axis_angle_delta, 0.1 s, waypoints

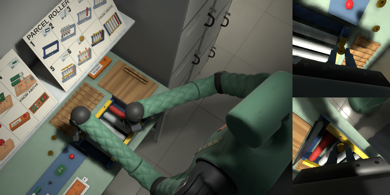R 518 46 98, 4 3 -100, -87 49 -2, 23. L 686 218 98, 7 1 -100, 96 26 7, 24. Base. Camera 129 505 1742, 25 -35 -90, -75 -66 5

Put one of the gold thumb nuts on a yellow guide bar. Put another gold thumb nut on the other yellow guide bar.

right position: -0.9 -1.3 -0.2; rotation: -0.68 0.71 -0.17 2.3; gripper: 1.4
left position: 0.3 -1.4 -0.1; rotation: -0.02 1.00 0.00 2.6; gripper: 1.4
base: 0.0 0.0 0.0
